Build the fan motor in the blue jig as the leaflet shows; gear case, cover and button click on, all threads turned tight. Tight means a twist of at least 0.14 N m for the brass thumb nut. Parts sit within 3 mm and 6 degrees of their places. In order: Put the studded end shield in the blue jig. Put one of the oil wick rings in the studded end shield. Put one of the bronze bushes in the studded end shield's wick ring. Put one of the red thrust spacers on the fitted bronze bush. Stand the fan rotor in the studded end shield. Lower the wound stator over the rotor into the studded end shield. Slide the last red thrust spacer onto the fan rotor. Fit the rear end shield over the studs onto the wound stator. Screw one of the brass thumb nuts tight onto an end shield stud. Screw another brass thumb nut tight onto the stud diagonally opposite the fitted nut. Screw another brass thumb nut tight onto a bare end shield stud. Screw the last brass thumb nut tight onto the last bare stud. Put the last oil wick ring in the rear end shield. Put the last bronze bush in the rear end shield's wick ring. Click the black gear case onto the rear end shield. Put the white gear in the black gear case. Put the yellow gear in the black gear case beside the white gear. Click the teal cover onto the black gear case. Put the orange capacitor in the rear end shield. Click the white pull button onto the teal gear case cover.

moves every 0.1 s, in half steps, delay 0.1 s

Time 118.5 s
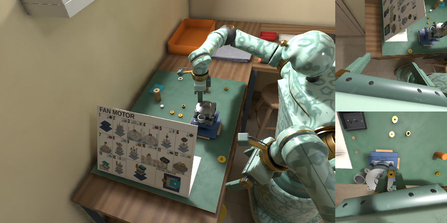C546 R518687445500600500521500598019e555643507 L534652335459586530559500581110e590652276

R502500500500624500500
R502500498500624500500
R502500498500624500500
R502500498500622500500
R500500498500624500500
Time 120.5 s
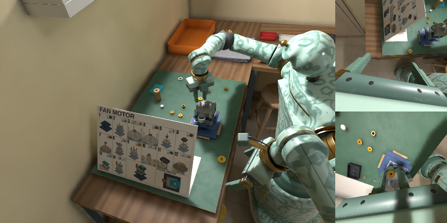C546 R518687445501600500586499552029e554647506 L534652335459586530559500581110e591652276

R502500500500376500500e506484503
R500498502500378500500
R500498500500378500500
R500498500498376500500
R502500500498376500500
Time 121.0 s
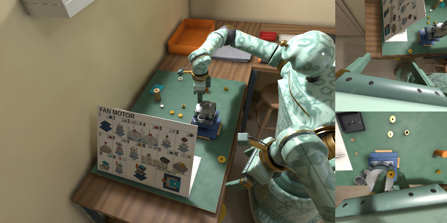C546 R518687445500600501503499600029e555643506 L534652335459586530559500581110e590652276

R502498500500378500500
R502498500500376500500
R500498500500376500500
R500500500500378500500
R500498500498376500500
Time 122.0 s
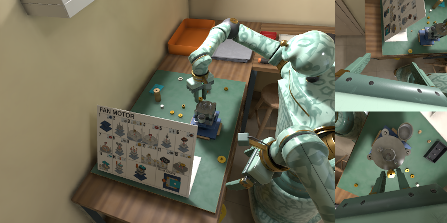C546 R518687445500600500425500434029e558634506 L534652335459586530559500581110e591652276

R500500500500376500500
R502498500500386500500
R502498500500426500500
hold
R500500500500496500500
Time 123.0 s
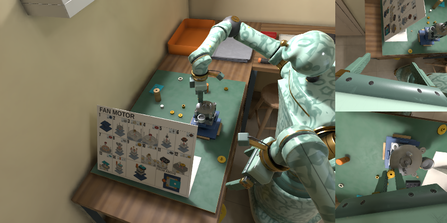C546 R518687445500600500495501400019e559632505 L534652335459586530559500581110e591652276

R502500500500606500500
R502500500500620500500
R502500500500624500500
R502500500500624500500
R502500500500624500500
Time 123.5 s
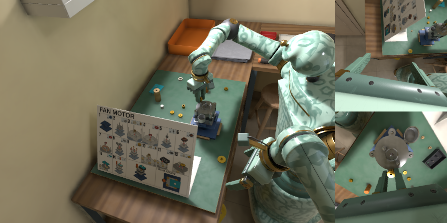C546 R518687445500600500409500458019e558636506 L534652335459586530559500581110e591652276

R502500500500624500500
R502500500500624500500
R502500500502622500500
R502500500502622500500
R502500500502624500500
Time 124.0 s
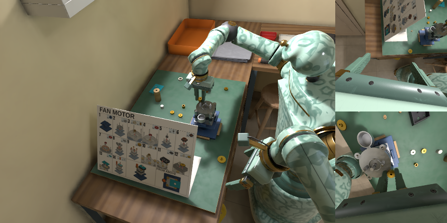C546 R518687445500600500422500562019e556639506 L534652335459586530559500581110e591652276

R502500500500624500500
R502500500500624500500
R502500500502624500500
R502500500502624500500
R502500500502622500500
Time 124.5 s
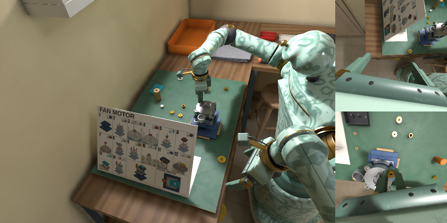C546 R518687445500600500510500600019e556643507 L534652335459586530559500581110e591652276

R502500500500624500500
R502500500500622500500e492528499
R502500500500624500500
R502500500500624500500
R500500500500622500500
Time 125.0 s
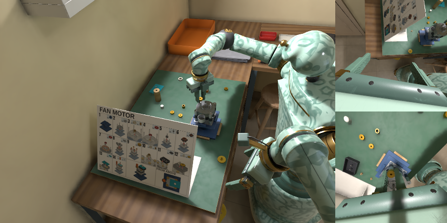C546 R518687445500600500593500536019e554648507 L534652335459586530559500581110e591652276

R500500500500624500500
R500500500500622500500
R500500500500616500500
R500500500500576500500
hold
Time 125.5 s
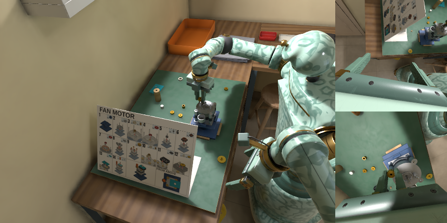C546 R518687445500600500577500436019e552654506 L534652335459586530559500581110e591652276

hold
hold
R500500500500480500510
R500498500500456500500
R502498500500422500500
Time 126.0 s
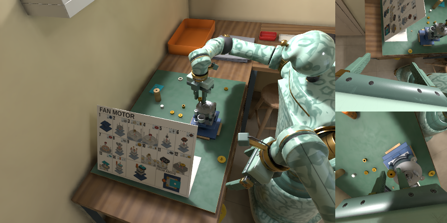C546 R518688445500600500580500440029e552655506 L534652335459586530559500581110e591652276

R502498498500394500500
R502498500500380500500
R500498500500376500500e506480503
R500500500500376500500
R502500500500376500500
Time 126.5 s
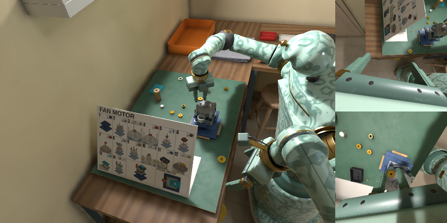C546 R518687445500600501595499532029e554649506 L534652335459586530559500581110e591652276

R502498500500376500500
R502498500498378500500
R500498500498376500500
R500500500500376500500
R502498500500378500500
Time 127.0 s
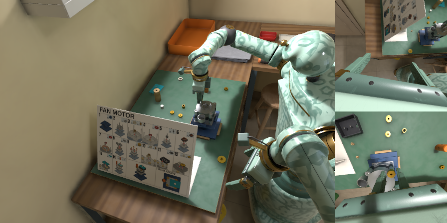C546 R518688445500600500503500600029e556642507 L534652335459586530559500581110e591652276

R502498500500376500500
R502498500498376500500
R502500500500376500500
R500498500500376500500
R500498500500376500500e502492498
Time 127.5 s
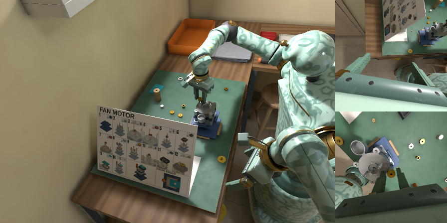C546 R519688445500600501418500557029e557639506 L534652335459586530559500581110e591652276

R502498500498376500500
R502500500500378500500
R500498500500378500500
R502498500500378500500
R500500500500378500500
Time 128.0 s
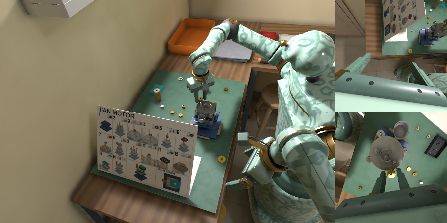C546 R518687445500600500412500452029e558636506 L534652335459586530559500581110e590653276

R502500502500376498500
R500498500500376498500
R502498500500384500500
R502500500500426500500
hold
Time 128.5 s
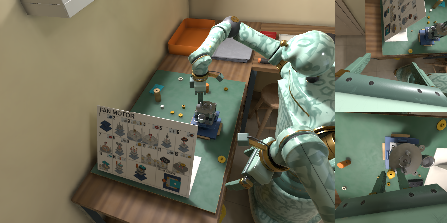C546 R519688445500600501499501400029e559633505 L534652335459586530559500581110e590653276

R500498500500496500500
hold
R500498500500504500471
R502500500500520500500
R502500500500542500500
R502500500500578500500
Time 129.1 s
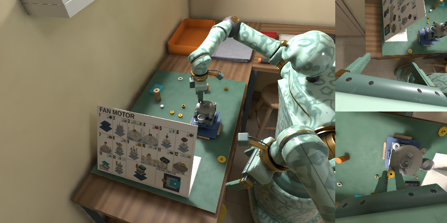C546 R518687445500600501499501400020e559633505 L534652335459586530559500581110e590653276

R502500500500606500500
R502500498500620500500
R500500498500624502500
R500500498500624502500
R500500498500624500500
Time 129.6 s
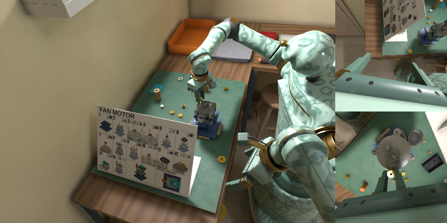C546 R518687445500600500421501439019e558634506 L534652335459586530559500581110e590653276

R500500498500624500500
R500500498500624500500e493522503
R500500498500624502500
R500500498500624502500
R500500498500622500500
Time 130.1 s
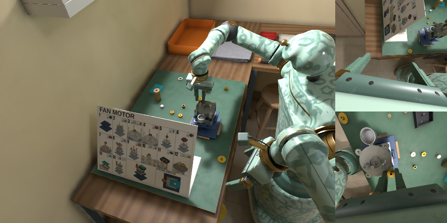C546 R518688445500600500410500544019e557638506 L534652335459586530559500581110e591652276

R500500500500624500500
R500500500500626500500
R500500500502624500500
R500500500502624500500
R500500500502624500500
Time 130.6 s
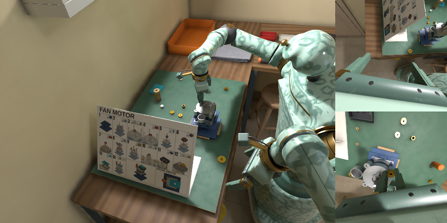C546 R518688445501600500499500600019e556642507 L535652335459586530559500581110e591652276

R500500500500622500500
R500500500500624500500
R502500500502624500500
R502500500502624500500
R502500500500624500500e492532499
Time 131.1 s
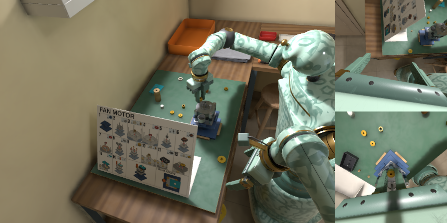C546 R518688445500600500593500536019e554648506 L534652335459586530559500581110e591652276

R502500500500624500500
R502500500500622500500
R500500500500616500500
R500500500500574500500
hold
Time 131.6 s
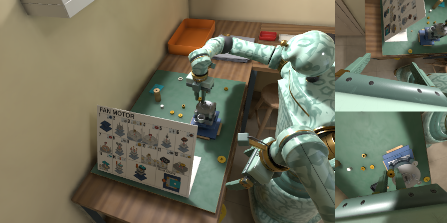C546 R518688445500600500577500436019e552655506 L534652335459586530559500581110e591652276

R502500500500504500500
hold
R502500500500498500510
R502500498500480500500
R500498498500456500500
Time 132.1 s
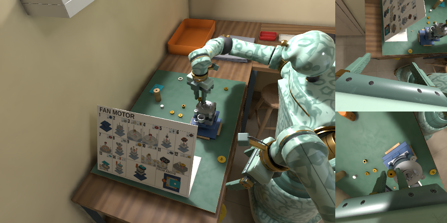C546 R518688445501600500577500436029e552655506 L534652335459586530559500581110e591652276

R500498500500422500500
R502498500500396500500
R502498500500382500500
R500498500498378502500
R500498502498378500500
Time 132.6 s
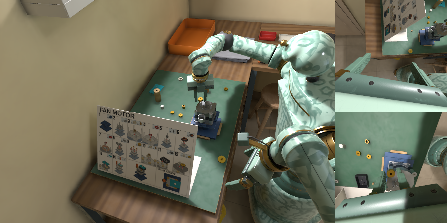C546 R518688445500600501599499510029e553650506 L534652335459586530559500581110e591652276

R502500502500376500500
R502498500500376500500
R502498498500378500500
R500498500500376500500e504488501
R500498500500376500500
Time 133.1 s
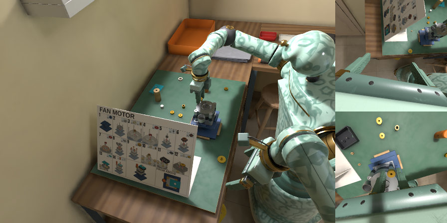C546 R518687445500600501525499597029e555643506 L534652335459586530559500581110e591652276

R502500500500376500500
R502500500498376500500
R502498500498376500500
R500498500500378500500
R500498500500378500500
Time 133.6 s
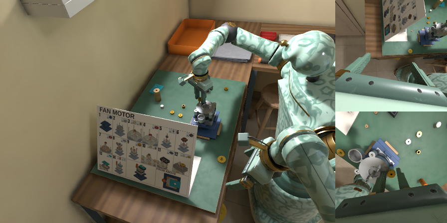C546 R518688445500600500425500566029e557639506 L534652335459586530559500581110e591652276

R502500500500376500500
R502498500500378500500
R502500500500378500500
R500498500500376500500
R500500500500376500500
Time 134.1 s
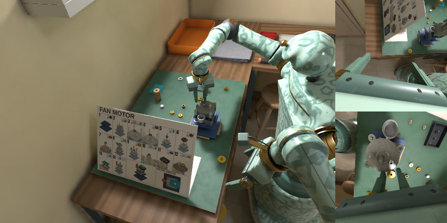C546 R518688445500600501408500462029e558635506 L534652335459586530559500581110e591652276

R502498500500376498500
R502498500500378498500
R500498500498378500500
R500500500500384500500
R502498502500424500500
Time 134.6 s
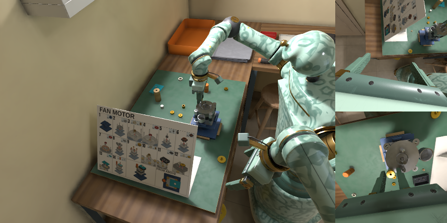C546 R518688445500600500481500402029e559633505 L534652335459586530559500581110e591652276

R502498500500470500500
hold
hold
R500500500500522500471
R500500500500546500500
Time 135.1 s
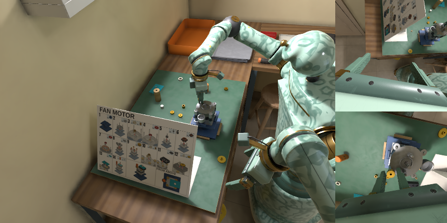C546 R518688445500600500503500400027e559632505 L534652335459586530559500581110e591652276

R502500500500578500500
R502500500500604500500
R502500500500620500500
R502500500500624500500
R502500500500624500500e492516503
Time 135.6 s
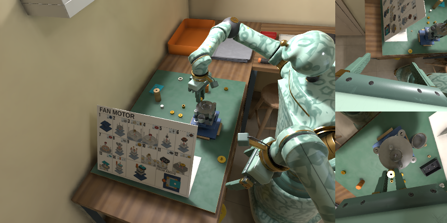C546 R518688445500600500428500430019e558634506 L534652335459586530559500581110e591652276

R500500500500624500500
R500500498500624500500
R500500498500624500500
R500500500500624500500
R502500500500622500500
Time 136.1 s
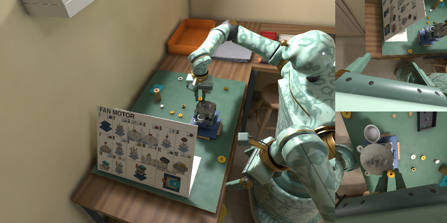C546 R518688445500600500406500534019e557637506 L534652335459586530559500581110e591652276

R500500500500622500500
R500500500500624500500
R500500498500624500500
R500500498500624500500
R502500500502624500500e492524499
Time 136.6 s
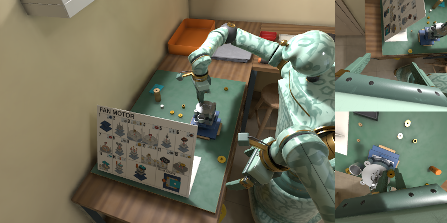C546 R518688445500600500488500599019e556641507 L534652335459586530559500581110e591652276

R502500500502624500500
R500500500500624500500
R500500498500622500500
R500500498500622500500
R502500498500624500500
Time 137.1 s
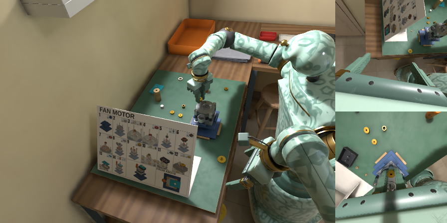C546 R518688445500600500589500546019e554648507 L534652335459586530559500581110e591652276

R502500500500624500500
R502500500500624500500
R502500498500624500500
R500500498500614500500
R500500498500572500500
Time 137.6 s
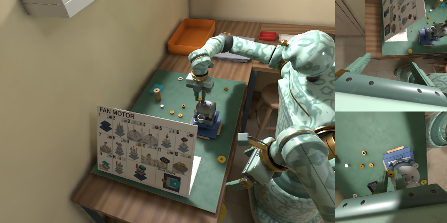C546 R518688445500600500587500450019e553652506 L534652335459586530559500581110e591652276

R502500498500530500500
hold
hold
R502500498500478500510
R502500498500454500500
